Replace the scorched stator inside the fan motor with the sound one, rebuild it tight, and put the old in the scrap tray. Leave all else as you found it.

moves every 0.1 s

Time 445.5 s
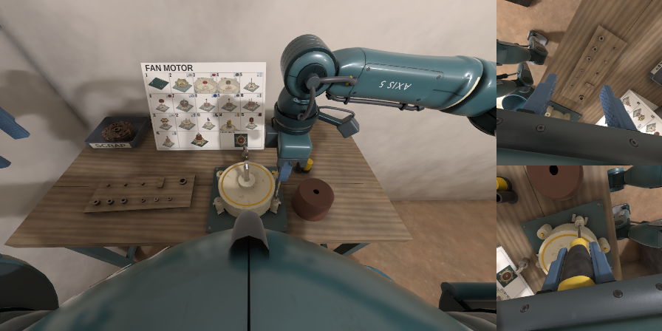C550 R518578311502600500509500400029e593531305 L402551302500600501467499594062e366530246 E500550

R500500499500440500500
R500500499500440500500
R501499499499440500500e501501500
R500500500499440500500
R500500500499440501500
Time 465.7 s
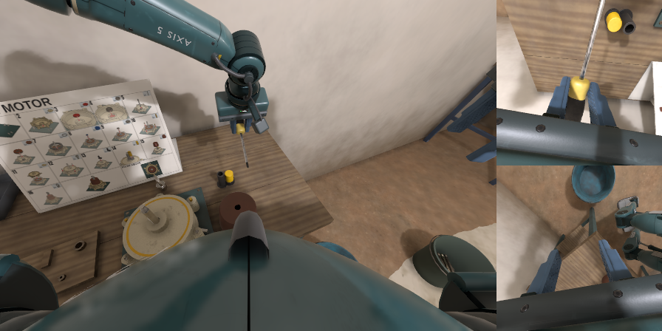C550 R588549305501600509486509401054e633531250 L493578350492594534402500478026e438493301 E500550

R513503495496509501500 L499506503498490499500
R513504496496509501500e501499490 L500506503498490500500
R513505496496509501500e501497489 L501506503498490500500e506501502
R512504496496509501500e501497490 L500505504499490499500e509504502
R510504496497508501500e500500492 L499508505498487499500
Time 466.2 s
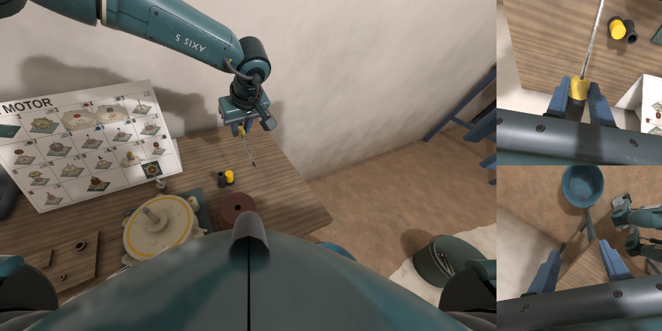C550 R596552302500600501468501405054e634531245 L493582352487595529409500458026e442495303 E500550

R506502498498505501500e500501496 L500514509496476498500
Re500499498 L502521512494465496500e512531516
L502524513494461494500e510536517
L502524514495461493500e508535514
L502523514496461493500e507534512
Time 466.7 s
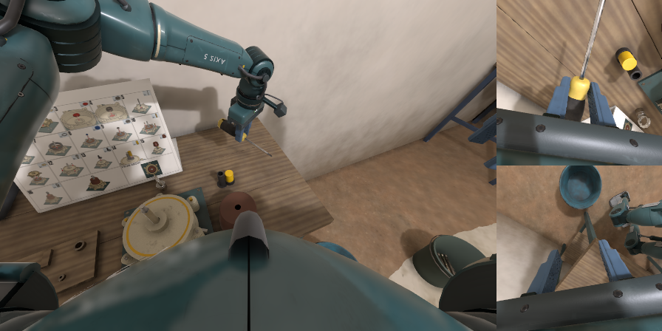C550 R597552302500600500466500406054e634531244 L494593358484598509451500413026e448509309 E500550

L503523514497460493500e506533510
L504523515498460492500
R500500500 L505523515499461492500
L504523516501461492500
L504526515502463493500
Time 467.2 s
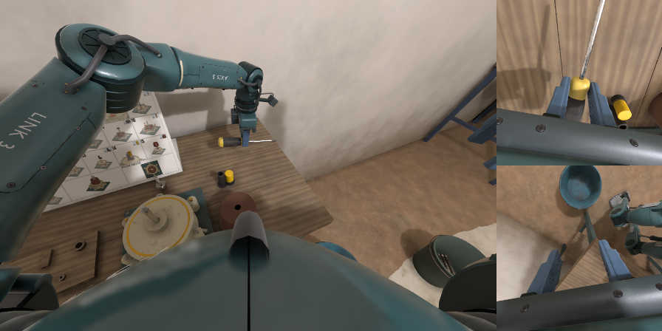C550 R597552302500600500466500406054e634531244 L495604365494600499514500401026e452525313 E500550

L503533512502472494500
L502538509501482496500
L501533505501492498500
L501523501
L500513500
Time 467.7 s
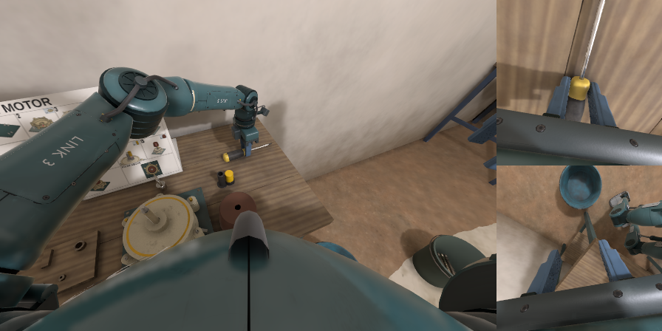C550 R597552302500600500466500406054e634531244 L496621369500600500543500410026e454537314 E500550

L500508500500500500500
hold
hold
hold
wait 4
L499506500500500500510
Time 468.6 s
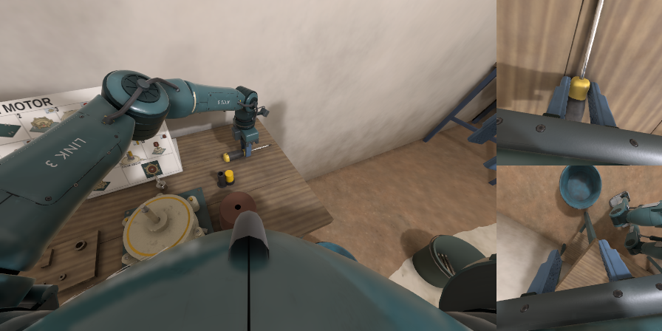C550 R597552302500600500466500406054e634531244 L497621369500600500543500410026e455538314 E500550

L499506500500500500509
hold
hold
hold
hold
R500500501
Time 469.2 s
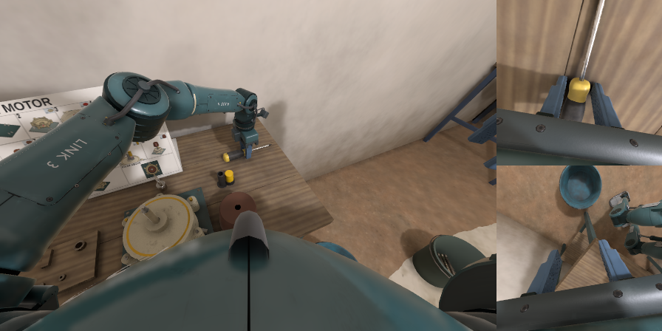C550 R597552302500600500466500406054e634531244 L496622369500600500543500410035e455539314 E500550

L500499500
hold
hold
hold
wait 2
R486512511500497500486 L499482499
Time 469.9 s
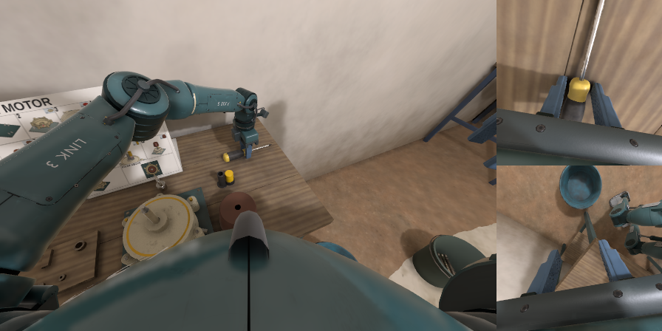C550 R597552302500600500466500406054e634531244 L496622369500600500543500410035e455538314 E500550

R473524523500495499500 L497464498500502500500
R467530528500494499500 L488456493500512500500
R467530528500494500500 L476461483500524501500
R468530528500494500500 L466466476500533501500
R467530529500494500500e486485536 L460471472500539500500
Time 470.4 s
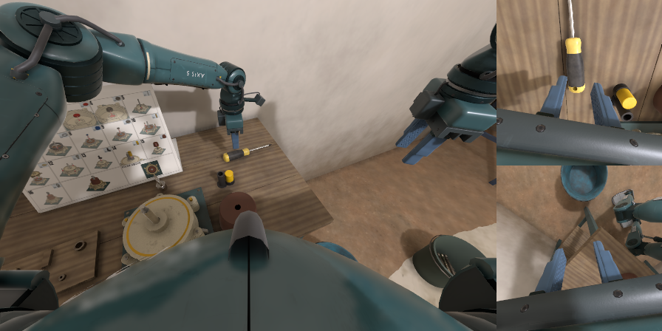C550 R582566315501600499476499403040e630524259 L488603363500600501515501401035e439520313 E500550

R467530529501493500500e484489537 L458475471499541500500
R467529529501493500500e482493538 L457475470499542500500
R468530529501493500500e479496539 L457475470499542501500
R468530529500494499500 L457475470500542501500
R467530529500494499500 L457476470500542500500
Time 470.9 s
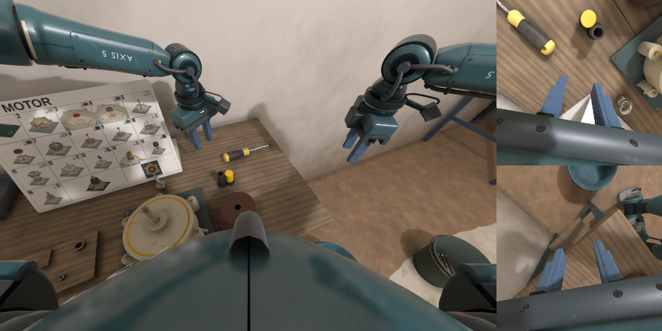C550 R565582330502600499488499401040e620520279 L466589347500600501444500417035e412508302 E500550

R467530529501494500500 L457475470499542500500e453491468
R468530529501494500500 L457475470499542501500e456494465
R469530529501493500500 L457475470500543501500e458499463
R468530529501493500500 L457476471499543501500
R469528527501494500500 L456475471499542501500
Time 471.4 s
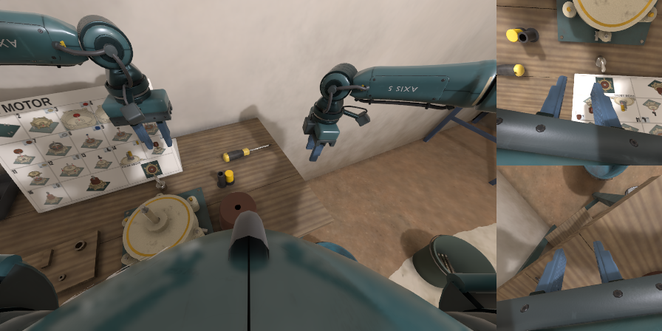C550 R548598344503600499499499400040e604525298 L444576332500600501402500479035e388507284 E500550

R480518518 L457475470499542501500
L457475470499542501500
L457475470499542501500
L456475470499542501500
L456475470499542501500
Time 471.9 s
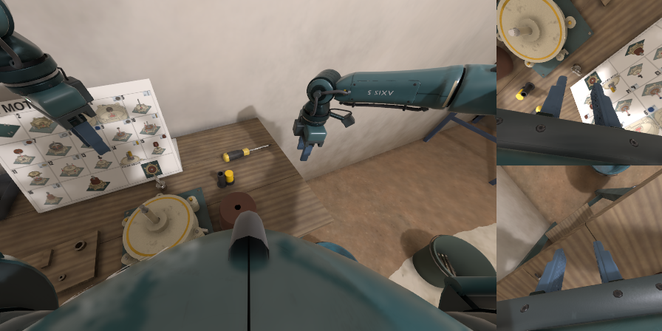C550 R543602349503600500502500400040e598527302 L420562314500600501419500558035e371517261 E500550

L456475470499542501500
L457475470499542501500
L460477472499539500500
L474485482499525500500
L489494493
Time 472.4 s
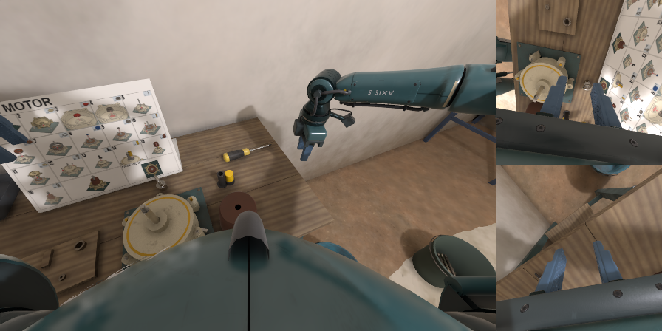C550 R543602349503600500502500400040e598527302 L403551302501600501466499594035e366529245 E500550

hold
hold
hold
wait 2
R500500499
hold
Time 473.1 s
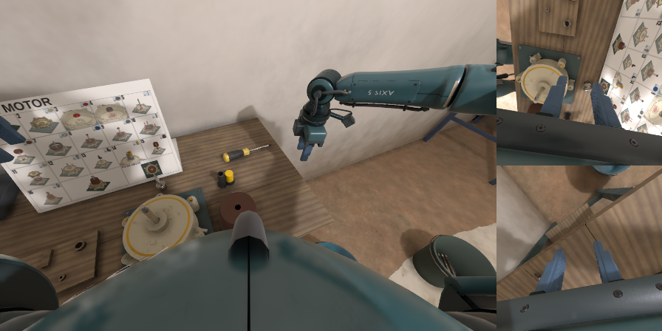C550 R543602349503600500502500400040e598527302 L402551302500600500466500594035e366529245 E500550

hold
hold
B498502504
B494506516
B488513533
B482519549
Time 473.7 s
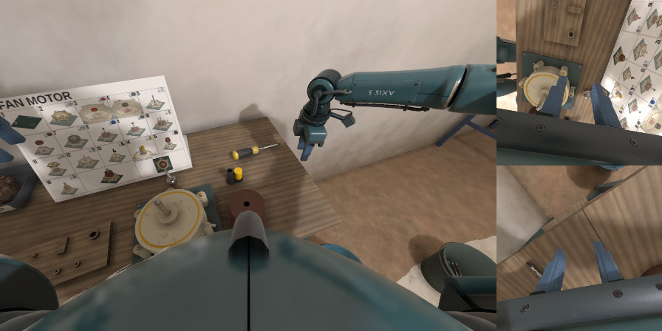C550 R543602349502600500502500400040e598527301 L402551302500600500466500594035e365529245 E500550

B477523561
B475525568
B474526570
R500500500 L500500500 B475525566
B478521558
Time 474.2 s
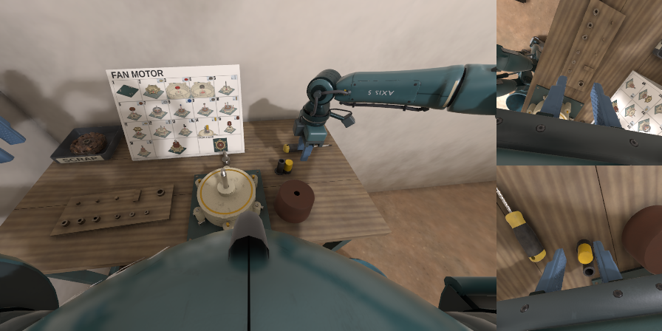C550 R543602349503600500502500400040e601527301 L402552302501600500466500594035e368529249 E500550

B483517546
B489511531
hold
hold
hold
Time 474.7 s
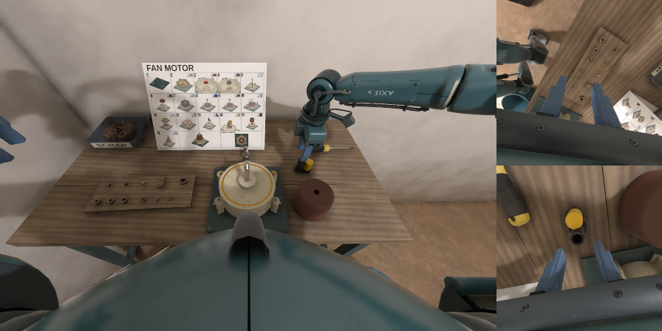C550 R543602349503600500502500400040e598527302 L402551302500600500466500594035e365529245 E500550

hold
hold
R501510500500502500500
R503521501500504500500
R503526500
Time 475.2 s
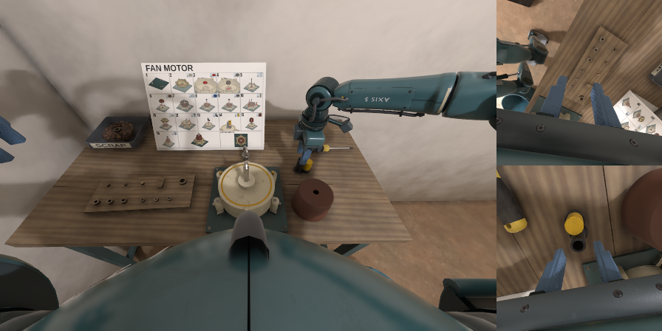C550 R543607349503600500499500400040e598529302 L402551302500600500466500594035e365529245 E500550

R501523501
R500518500
R500512500
R500506500
R500502500
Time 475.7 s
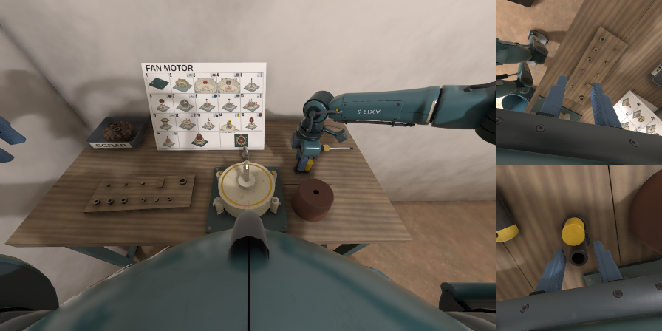C550 R543614349503600500499500400040e597533303 L402551302500600500466500594035e366529245 E500550

hold
R500500500500500500460
hold
hold
hold
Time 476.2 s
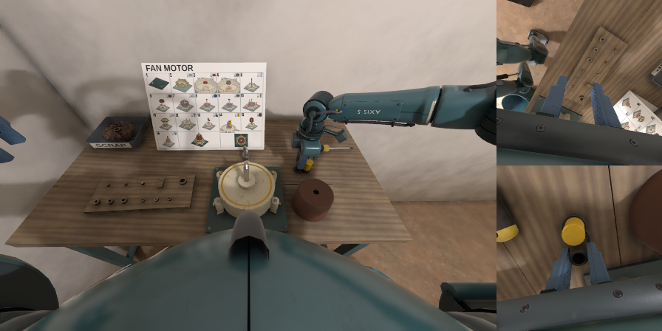C550 R543615349503600500499500400022e597534303 L402551302500600500466500594035e366529245 E500550

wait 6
R501500500
hold
hold
hold
R500478500
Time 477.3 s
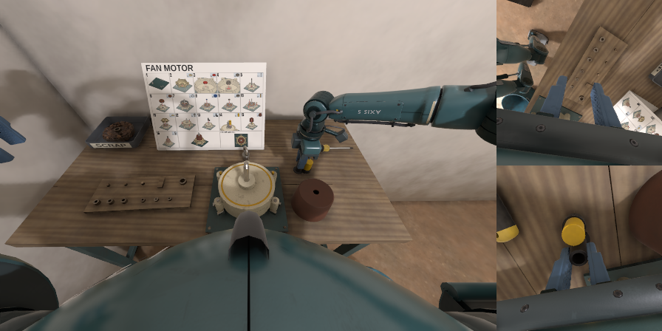C550 R544614349503600500499500400022e597534303 L402551302500600500466500594035e366529245 E500550

R500456500
R499444501
R499447500e503475494
R498447499e500474495
R496447497e499476495
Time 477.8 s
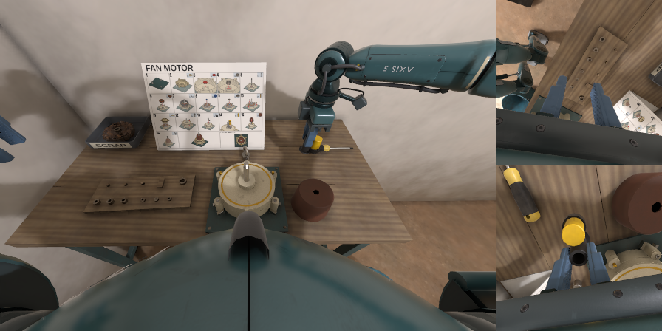C550 R543586349503600500499500400022e599522300 L402552302500600500466500594035e366529245 E500550

R489450493e495477497
R480455489e491478499
R469464483499499500500e485481503
R461474478499498500500e481484505
R457486475e478487507
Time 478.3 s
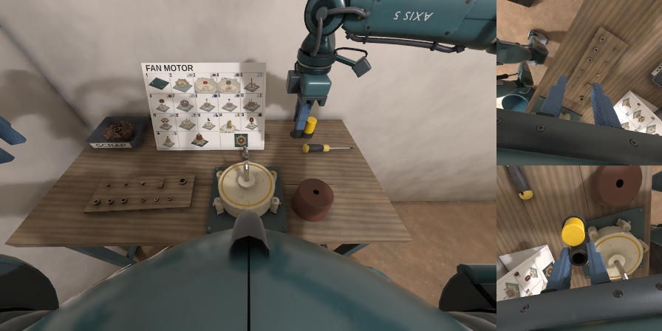C550 R529567340503600500500500400022e594511300 L402551302500600500466500594035e366529245 E500550

R455494474500499500500
R454499474500499500500
R454501474500498501500
R458508476
R465515479499499500500
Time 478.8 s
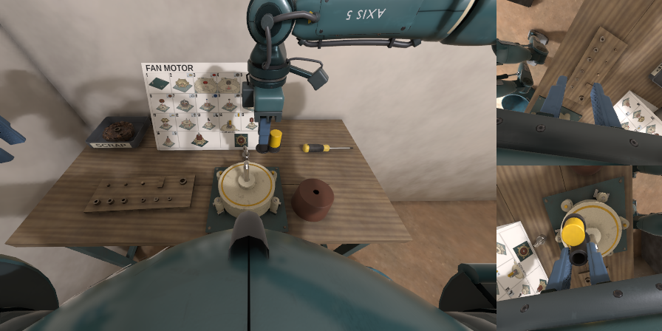C550 R506569327503600501502501400022e579508305 L402551302500600500466500594035e366529245 E500550

R479512488
R493505496
hold
hold
hold
hold
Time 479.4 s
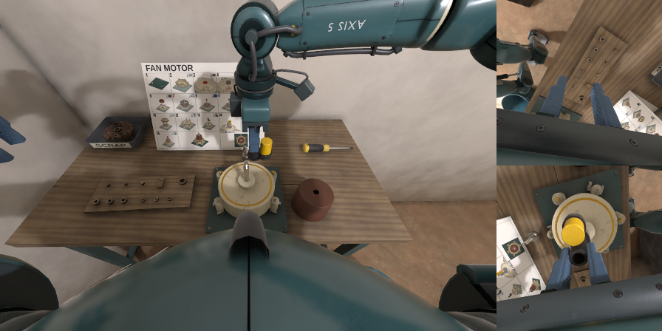C550 R503571325503600500503500400022e575509307 L402551302500600500466500594035e366529245 E500550

R493501495
R486502491
R487505491
R493507495
R498509498
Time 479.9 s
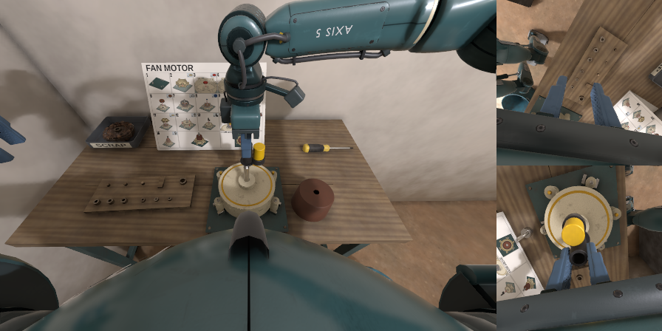C550 R499573322503600500502500400022e572509308 L402551302500600500466500594035e366529245 E500550

R499509500
hold
R500502500
hold
hold
R500504500
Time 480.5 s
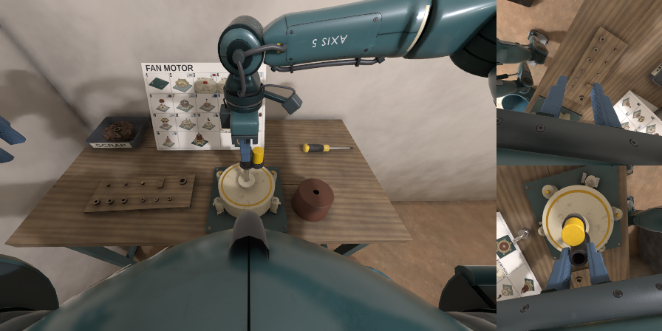C550 R498575322503600500503500400022e571510308 L402551302500600500466500594035e366529245 E500550

R500508500
R500510500e499502501
R500509500e499502501
Re500500500
R500506500
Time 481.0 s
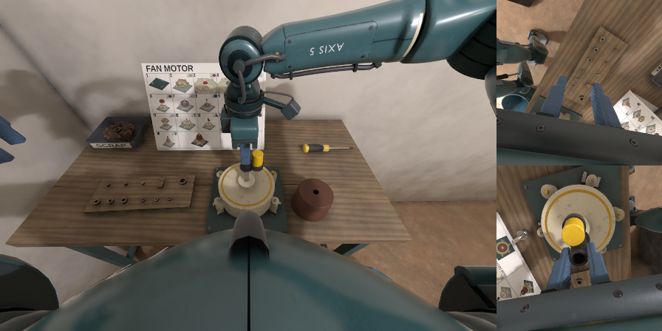C550 R498578322503600501502501400022e571511309 L402551302500600500466500594035e366529246 E500550

hold
hold
R500502500
R500499500
hold
R500499500
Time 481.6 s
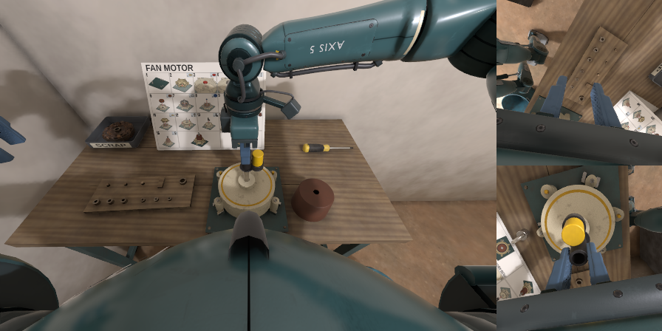C550 R498578322503600500503500400022e571510308 L402551302500600500466500594035e366529245 E500550

hold
hold
R500499501
R500500501
R500503501
R500505500
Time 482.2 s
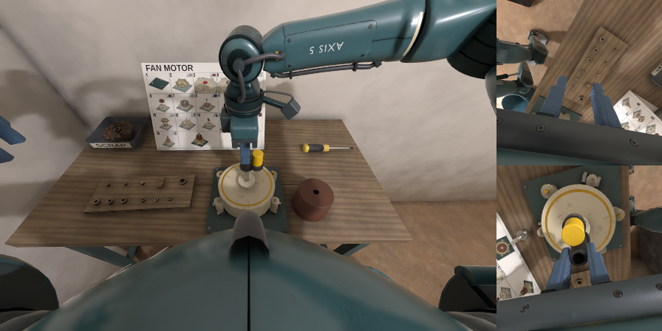C550 R498578322503600500503500400022e571511309 L402551302500600500466500594035e366529245 E500550

R500504500
R501502500
hold
hold
hold
R500509500
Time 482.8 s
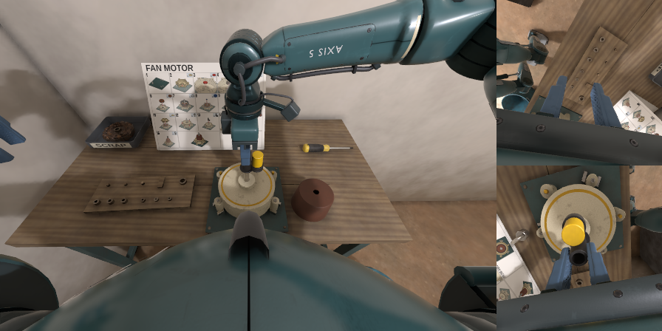C550 R498579322503600500503500400022e571511309 L402551302500600500466500594035e366529245 E500550

R500519500
R501524500
R500522500
R500519500
R500515500
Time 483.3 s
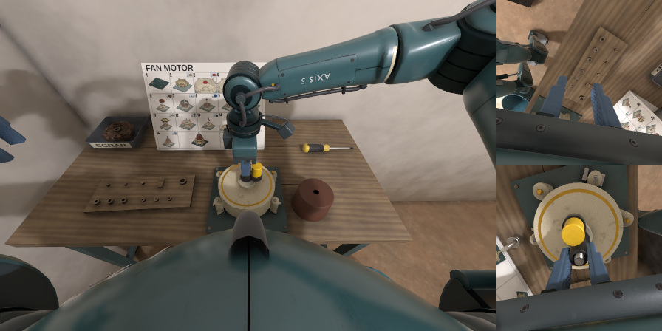C550 R498590322503600500503500400022e570516311 L402551302500600500466500594035e366529245 E500550

R501511500
R501509500
hold
hold
hold
R500502500
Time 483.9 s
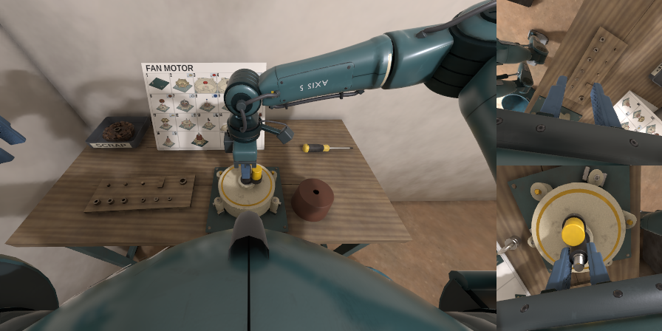C550 R498592323503600501503501400022e570518311 L402551302500600500466500594035e366529245 E500550

R500501500499500500518
hold
hold
R500499500
R500499500
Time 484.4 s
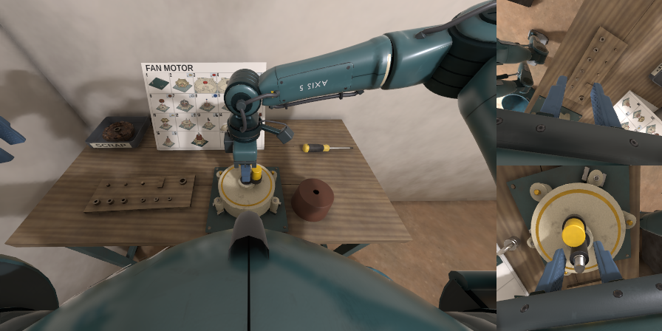C550 R498592322503600500503500400040e570518311 L402551302500600500466500594035e366529245 E500550

hold
hold
R500488500
R500476500
R500469500
R503471499
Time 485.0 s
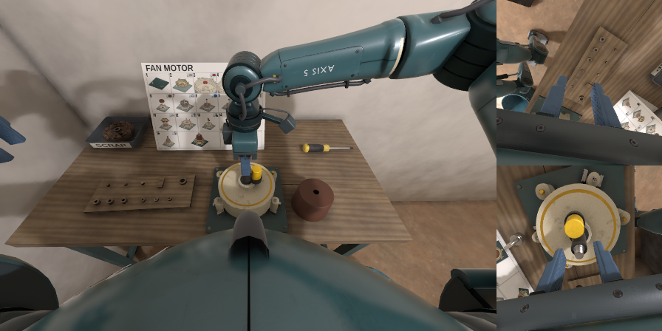C550 R498584322503600500503500400040e570514310 L402551302500600500466500594035e366529245 E500550

R517480497e518487492
R534491495500500500540e532492489
R546504493500500500540e544499486
R551513493500500500540
R552518492500500500540
